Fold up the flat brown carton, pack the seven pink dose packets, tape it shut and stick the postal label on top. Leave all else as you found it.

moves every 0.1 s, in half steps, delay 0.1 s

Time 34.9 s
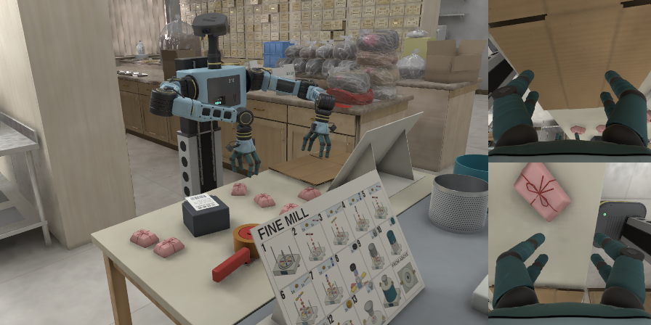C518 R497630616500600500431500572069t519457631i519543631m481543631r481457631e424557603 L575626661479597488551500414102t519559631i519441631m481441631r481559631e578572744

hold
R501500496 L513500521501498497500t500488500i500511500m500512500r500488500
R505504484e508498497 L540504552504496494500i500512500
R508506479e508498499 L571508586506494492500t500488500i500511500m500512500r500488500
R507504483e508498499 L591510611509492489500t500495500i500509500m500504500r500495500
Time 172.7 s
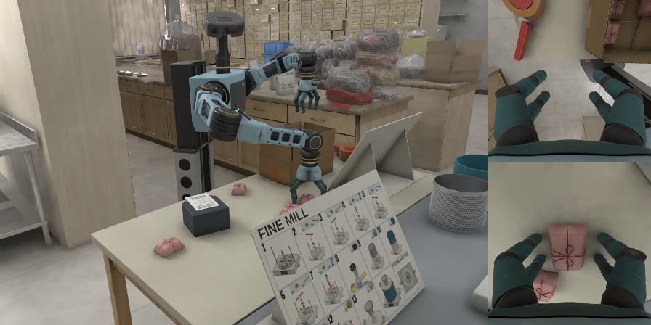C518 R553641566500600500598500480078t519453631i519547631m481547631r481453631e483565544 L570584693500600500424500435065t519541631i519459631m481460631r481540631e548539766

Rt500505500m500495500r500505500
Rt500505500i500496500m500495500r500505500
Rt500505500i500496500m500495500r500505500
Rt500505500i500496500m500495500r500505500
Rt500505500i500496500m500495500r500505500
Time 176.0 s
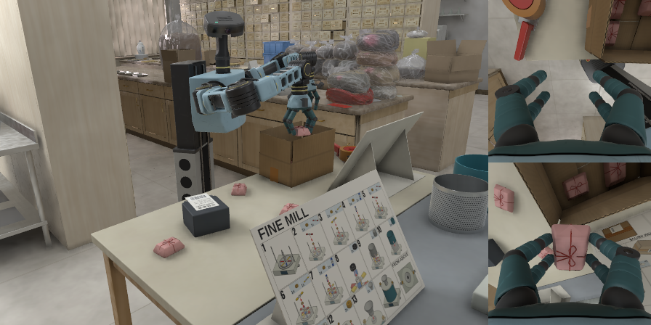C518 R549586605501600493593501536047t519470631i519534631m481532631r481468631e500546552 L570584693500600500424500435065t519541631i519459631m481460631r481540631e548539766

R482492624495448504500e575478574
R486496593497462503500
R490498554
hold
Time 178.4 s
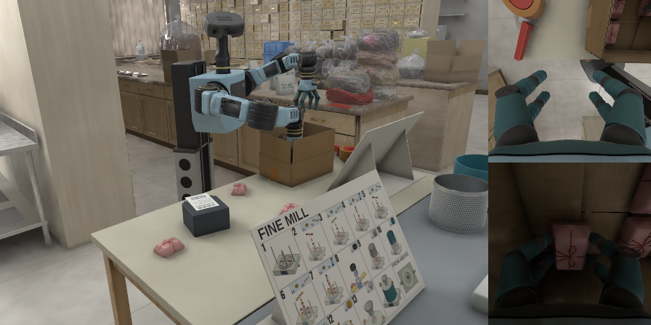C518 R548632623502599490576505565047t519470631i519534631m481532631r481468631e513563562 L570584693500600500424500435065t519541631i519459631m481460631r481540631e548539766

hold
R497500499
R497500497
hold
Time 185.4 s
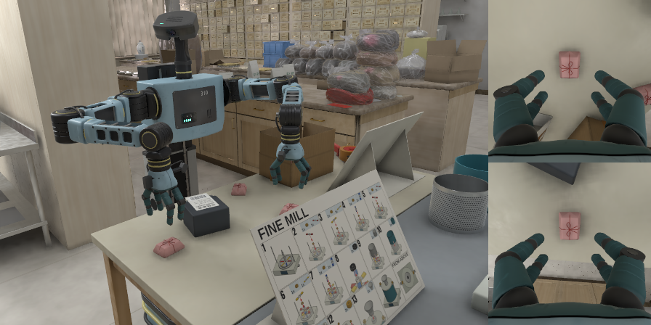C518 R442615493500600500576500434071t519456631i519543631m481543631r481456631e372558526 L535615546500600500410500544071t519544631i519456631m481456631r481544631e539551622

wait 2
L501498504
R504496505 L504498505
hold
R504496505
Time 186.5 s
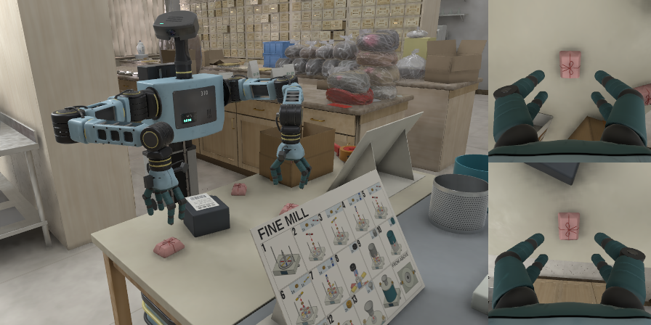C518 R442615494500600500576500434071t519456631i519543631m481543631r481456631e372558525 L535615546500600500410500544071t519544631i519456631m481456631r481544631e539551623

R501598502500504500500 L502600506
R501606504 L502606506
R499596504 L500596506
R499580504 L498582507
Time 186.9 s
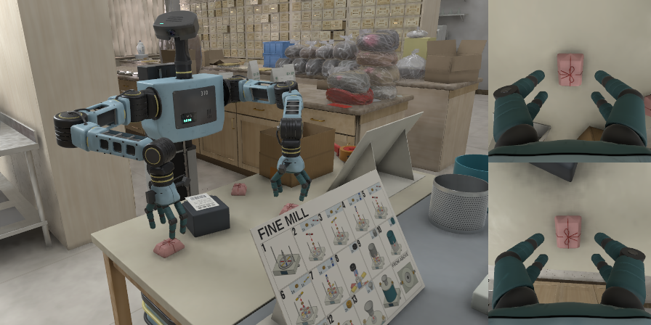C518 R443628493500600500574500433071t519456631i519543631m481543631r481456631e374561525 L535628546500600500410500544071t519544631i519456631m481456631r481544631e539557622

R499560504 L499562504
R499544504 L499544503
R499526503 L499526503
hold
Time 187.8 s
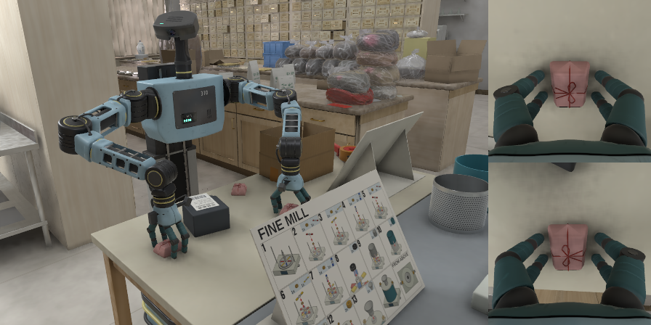C518 R443641494500600500574500433071t519456631i519543631m481543631r481456631e375565525 L535641547500600500410500544071t519544631i519456631m481456631r481544631e538564621

Rt500506500m500495500r500505500 Li500505500m500505500r500495500
Rt500505500i500495500m500495500r500505500 Lt500495500i500505500m500505500r500495500
Rt500505500i500495500m500495500r500505500 Lt500495500i500505500m500505500r500495500
Rt500505500i500495500m500495500r500505500 Lt500495500i500505500m500505500r500495500
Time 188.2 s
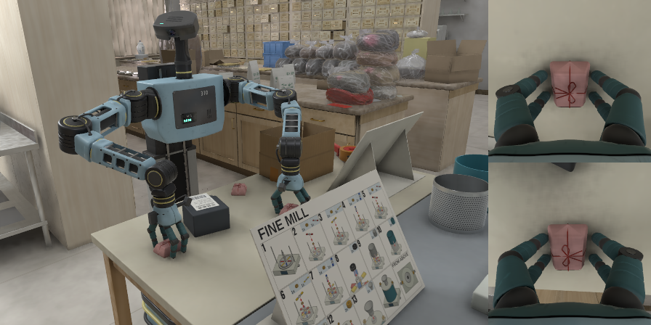C518 R443641494500600500574500433059t519463631i519539631m481539631r481461631e375565525 L535641547500600500410500544060t519537631i519461631m481461631r481539631e538564621

Rt500505500i500495500m500495500r500505500 Lt500495500i500505500m500505500r500495500
Rt500505500i500495500m500495500r500505500 Lt500495500i500505500m500505500r500495500
Rt500500501i500500499m500499500r500505500 Lt500501500i500501500m500505500r500495500
Rt500502500i500495500m500495500 Lt500498500i500503500m500503500r500497500
Rt500506499i500489499m500490499r500509499 Lt500495499i500509499m500508499r500492499
Rt500510498i500484498m500485498r500513498 Lt500490499i500514498m500513498r500487498
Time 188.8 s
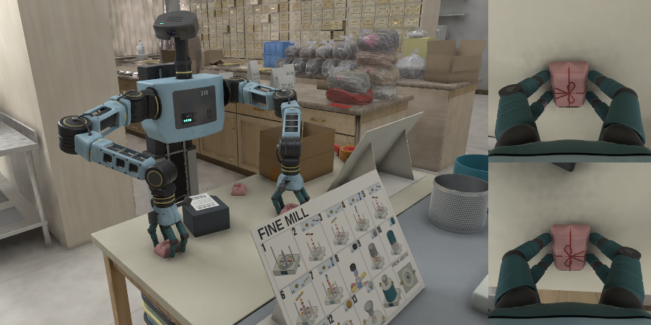C518 R443641494500600500574500433051t519467631i519535631m481534631r481467631e375565525 L535641547500600500410500544052t519533631i519465631m481466631r481534631e538564621

R501496502t500509498i500486497m500486497 L501498502i500514497m500514497r500486497
R501494502r500513497 L501494502
R501486502 L501484502
R501474504i500488498m500488498 L501470504i500513498
R499456504498504501500 L502444506500496500500t500492498
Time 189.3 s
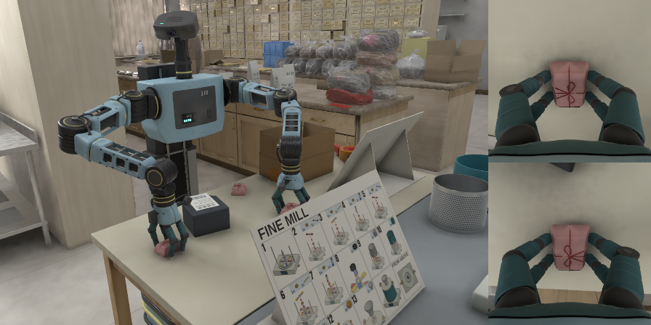C518 R443640493500600500574500433047t519469631i519533631m481532631r481468631e375565525 L535640547500600500410500544048t519531631i519467631m481468631r481532631e538564621

R499434504498512501500 L505416509500492500500
R499422503500526500500 L508388512500484500500
R499416503500544500500 L514368518500474500500
R501420502500564500500 L523354524500466500500
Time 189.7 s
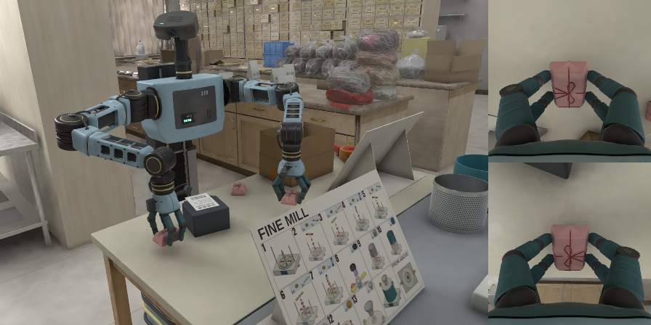C518 R443630494500600500568499427047t519469631i519533631m481532631r481468631e374562525 L536627547500600500408500539048t519531631i519467631m481468631r481532631e540558623

R501428502500582500500e499478498 L526348529500458500500e513424527
R501436504500592500500 L530348532502454499500
R499442504500596500500 L530350532503452501500
R499448503500588500500 L526362529503456501500
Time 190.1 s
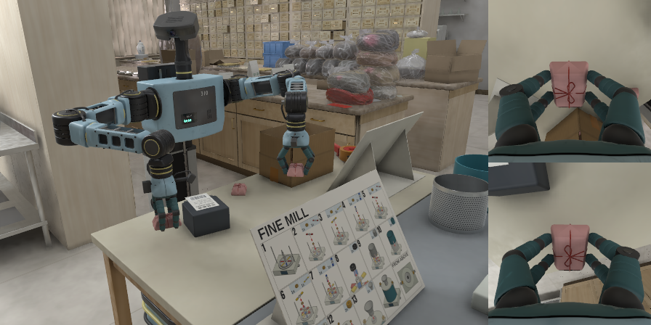C518 R443619494500600499531499405047t519469631i519533631m481532631r481468631e373559525 L540603551501600500402501518048t519531630i519467631m481468631r481532631e543546628

R499454503500576500500 L523380526501462502500
R499468503501556502500 L517412520500472500500
R501480502500534500500 L511448513
hold
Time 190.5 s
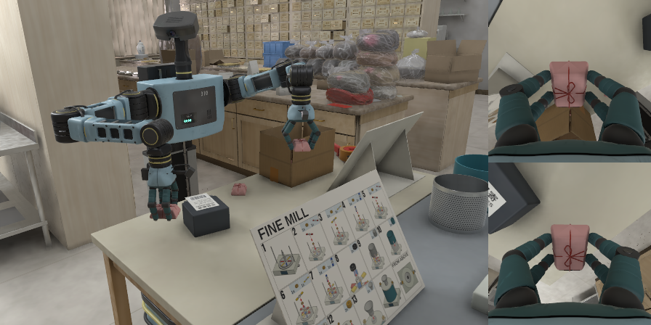C518 R442613494500600500491500400047t519469631i519533631m481532631r481468631e372558525 L544585555500600500400500498048t519531630i519467631m481468631r481532631e543538631

hold
hold
L499498504
hold
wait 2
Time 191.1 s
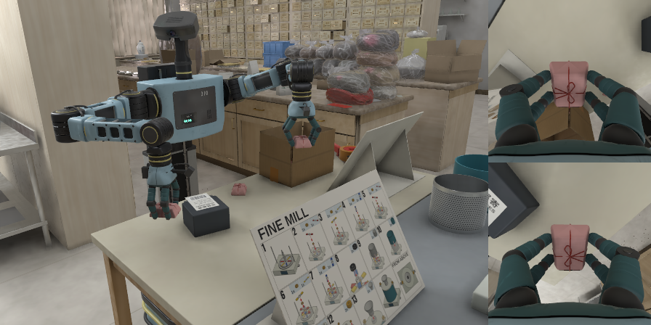C518 R443612494500600500486500401047t519469631i519533631m481532631r481468631e372557525 L544583555500600500400500496048t519531630i519467631m481468631r481532631e543537632

R499498503
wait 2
B499502500
B496509500
B492518500
B488528500
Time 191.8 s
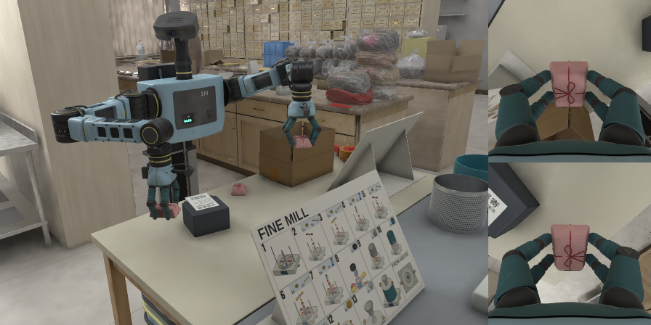C518 R443612494500600500486500401047t519469631i519533631m481532631r481468631e373557527 L545584556501600500400501496048t519531630i519467631m481468631r481532631e543536633

B484537500
B480545500
B477552500
B475557500
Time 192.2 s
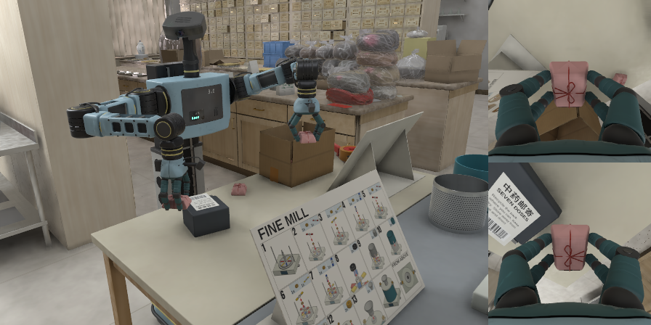C518 R450612509500600500487500401047t519469631i519533631m481532631r481468631e379557541 L552583571500600500400500496048t519531630i519467631m481468631r481532631e550536648

B473560500
B472562500
B472563500
B472563500
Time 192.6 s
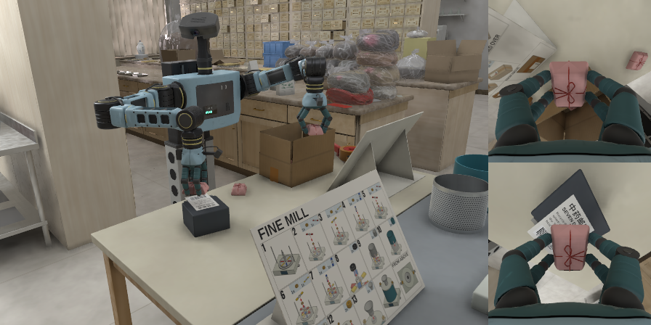C518 R461612535500600500487500401047t519469631i519533631m481532631r481468631e390557567 L562583596500600500400500496048t519531630i519467631m481468631r481532631e561536673

B473561500
B475557500
R499500503 B478551500
B480545500
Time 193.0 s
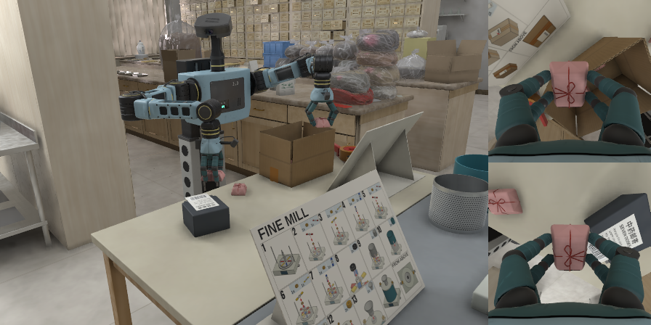C518 R472612561500600499486499401047t519469631i519533631m481532631r481468631e402557593 L574583623500600500400500496048t519531630i519467631m481468631r481532631e572537699

B483537500
B487528500
B492519500
B496510500
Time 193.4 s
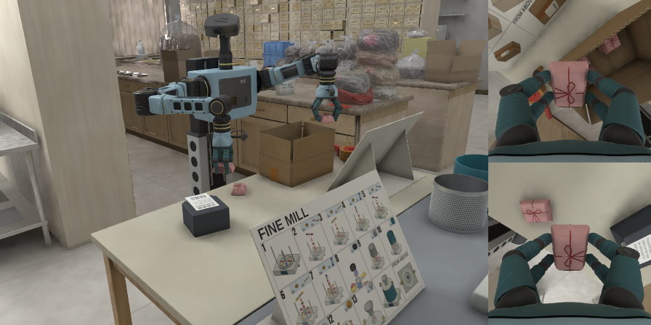C518 R479612578500600499487499401047t519469631i519533631m481532631r481468631e409558609 L581583639500600500400500496048t519531630i519467631m481468631r481532631e579537715

hold
hold
hold
hold
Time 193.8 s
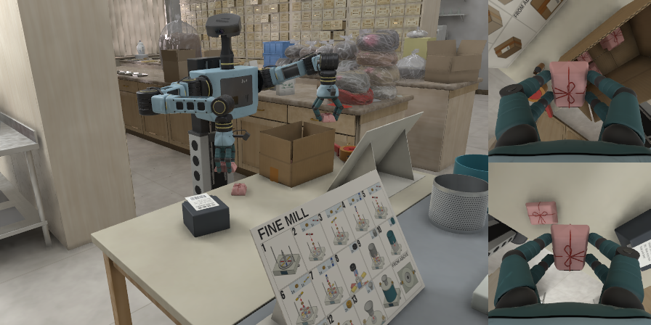C518 R480612579500600500487500401047t519469631i519533631m481532631r481468631e410558611 L582584641500600500400500496048t519531630i519467631m481468631r481532631e580537717

hold
hold
hold
hold
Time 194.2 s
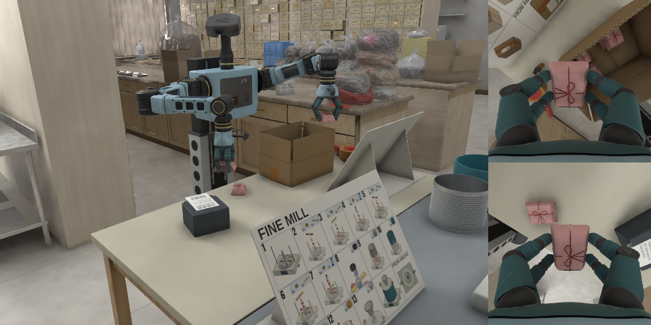C518 R480612580500600500486500401047t519469631i519533631m481532631r481468631e410558611 L582583641500600500400500496048t519531630i519467631m481468631r481532631e580536718

hold
hold
hold
R526478529501510502500
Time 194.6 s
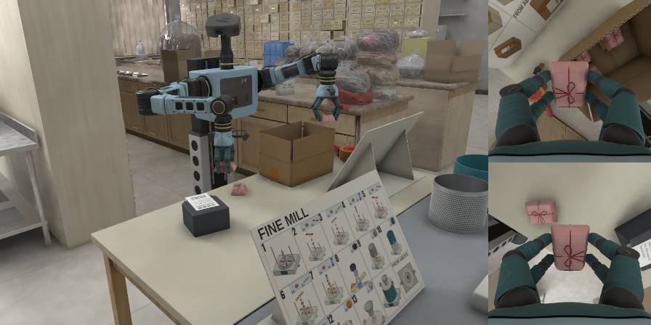C518 R480612579500600500486500401047t519469631i519533631m481532631r481468631e410558611 L582583641500600500400500496048t519531630i519467631m481468631r481532631e580537718

R552460555501518502500
R579442581499528504500
R590432594499532504500
R596426601500534506500
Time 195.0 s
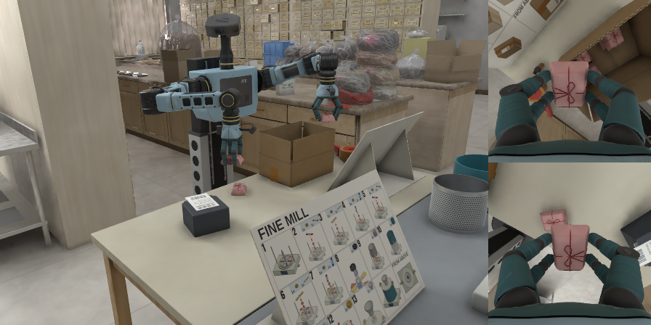C518 R488606587499600500476499403047t519469631i519533631m481532631r481468631e414557610 L582583641500600500400500496048t519531630i519467631m481468631r481532631e580537718

R599424602502536506500
R600426604502536506500e609466485
R602428605501538504500e616460493
R603436609499538504500
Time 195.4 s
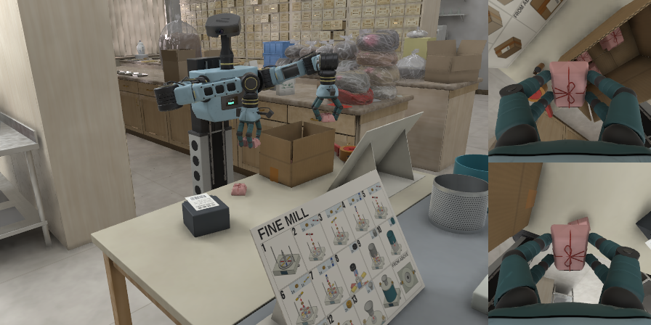C518 R504595603495600501458499409047t519469631i519533631m481532631r481468631e429553606 L582583641500600500400500496048t519531630i519467631m481468631r481532631e580536718

R606444610499538504500
R607460612499538504500e630462522
R607476612499540504500e630456535
R601494608499538504500e619466541
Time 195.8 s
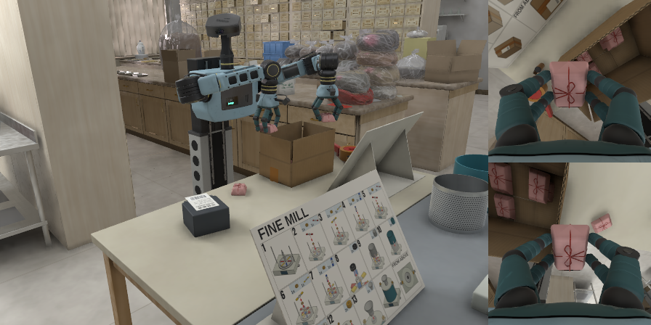C518 R522586620493600501440497420047t519469631i519533631m481532631r481468631e449546607 L582583641500600500400500496048t519531630i519467631m481468631r481532631e580537718

R590516599499536504500e607482543
R566548579501528502500e578506531
R540580556500520500500
R515610533
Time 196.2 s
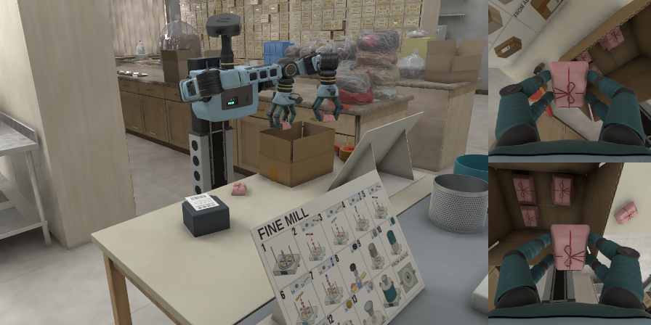C518 R536589635490599503426494433047t519469631i519533631m481532631r481468631e467542613 L582583641500600500400500496048t519531630i519467631m481468631r481532631e580536718

R498630520
R489640510502502499500
R486642509
R487638506
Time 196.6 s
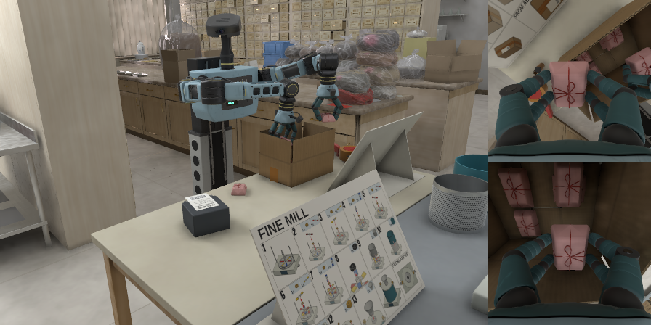C518 R536610639490599503424494435047t519469631i519533631m481532631r481468631e469550613 L582583641500600500400500496048t519531630i519467631m481468631r481532631e580536718

R491630505499500498500
R493612504
R494592502
R496568501
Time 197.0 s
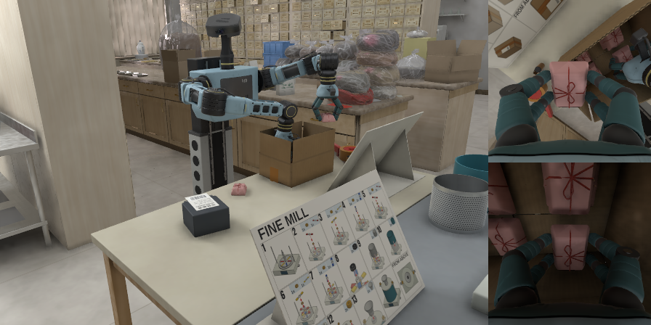C518 R535631639490599503424494436047t519469631i519533631m481532631r481468631e470560613 L582583641500600500400500496048t519531630i519467631m481468631r481532631e580536718

R498546501
R498528501
hold
hold
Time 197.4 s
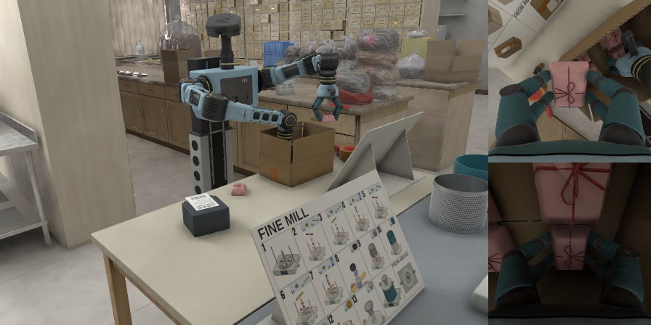C518 R535638639490599503424495436047t519469630i519533631m481532631r481468631e470564613 L582583641500600500400500496048t519531630i519467631m481468631r481532631e580536718

hold
hold
Rt500504500i500493499m500493499r500506499
Rt500500501i500499500m500501500r500499500
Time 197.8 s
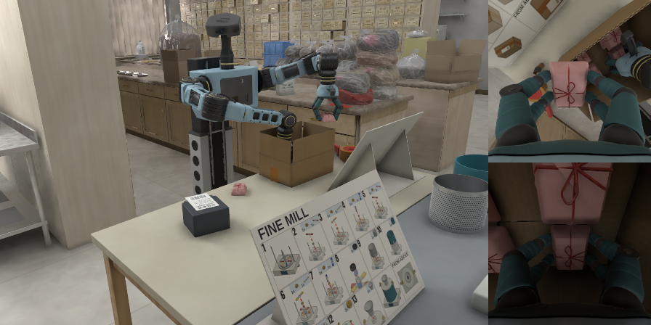C518 R535638639491600503424495436047t519469630i519533631m481532631r481468631e470565613 L582583641500600500400500496048t519531630i519467631m481468631r481532631e580536718

Rt500498500i500502500m500502500r500498500
Rt500496500i500504500m500504500r500496500
Rt500489500i500510500m500510500r500490500
Rt500488500i500512500m500510500r500488500
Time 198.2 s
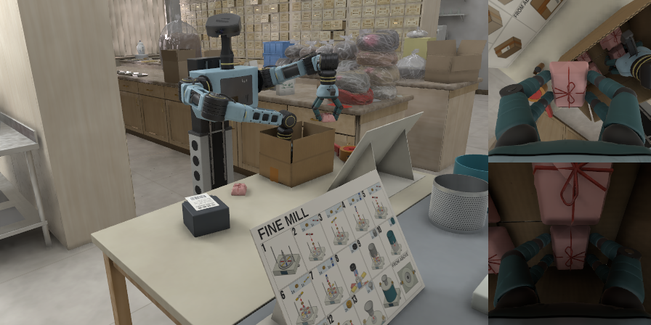C518 R535639639491599503424495436054t519466631i519536631m481535631r481465631e470565613 L582583641500600500400500496048t519531630i519467631m481468631r481532631e580536718

Rt500492500i500507500r500492500
hold
hold
hold
R499484503
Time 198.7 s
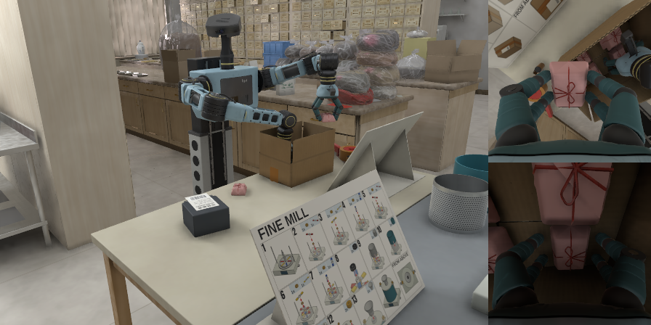C518 R535639639490599503424495436072t519456631i519545631m481544631r481456631e470565613 L582583641500600500400500496048t519531630i519467631m481468631r481532631e580536718

R499458503
R498430501
R500408500
R500390500
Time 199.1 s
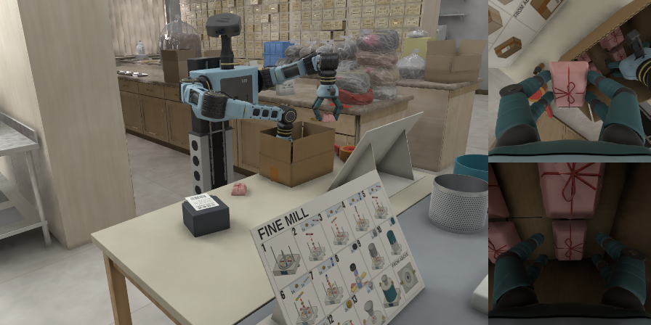C518 R535632639491600503424495436072t519456631i519544631m481544631r481456631e470562613 L582583641500600500400500496048t519531630i519467631m481468631r481532631e580536718

R506374500
R509360497
R511350496
R508348491501502502500
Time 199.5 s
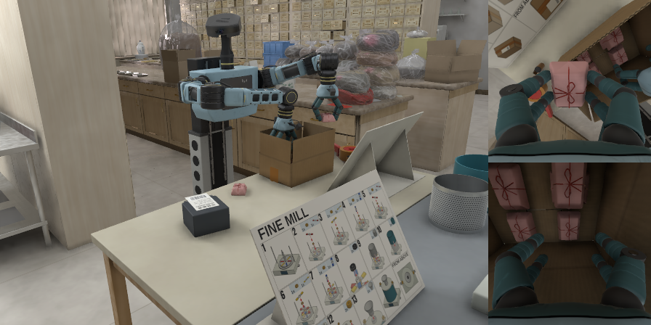C518 R536612639491600503424495436072t519456631i519544631m481544631r481456631e469554612 L582583641500600500400500496048t519531630i519467631m481468631r481532631e580536718

R499354485498506501500
R477378468498516501500
R446414446497528499500
R418452424497540497500 L492498503500498500500
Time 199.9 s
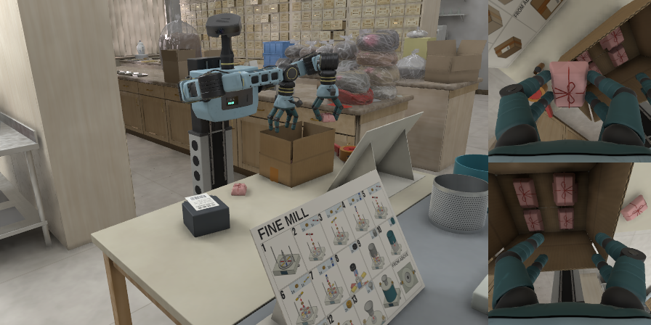C518 R536590635491600503421495439072t519456631i519544631m481544631r481456631e468545613 L582583641500600500400500496048t519531630i519467631m481468631r481532631e580536718

R396484408494550496500 L487498504502492499500
R385512399494554496500 L469500514504480499500
R382536398494554496500 L447500526506462498500
R386562405495552497500 L423502540508442499500
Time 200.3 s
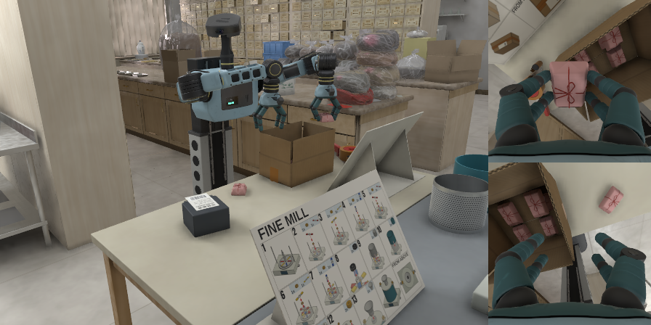C518 R520587621495600502407496463072t519456631i519544631m481544631r481456631e451544608 L580584642501600501401501490048t519531630i519467631m481468631r481532631e581536718

R393584411495550497500 L403504551510424499500
R401598417497546497500 L395504553513418500500
R407606421497544497500 L403504551512424498500
R415600429497540497500 L425504540511442501500
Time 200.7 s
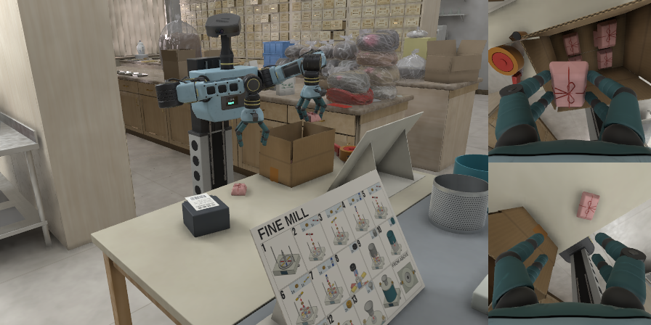C518 R503600606498600502401498489072t519456631i519544631m481544631r481456631e430550606 L565584649500600506412503452048t519531630i519467631m481468631r481532631e581534721

R426588440497534497500 L456502525506464500500
R446564459497524497500
R469538477497514499500
hold
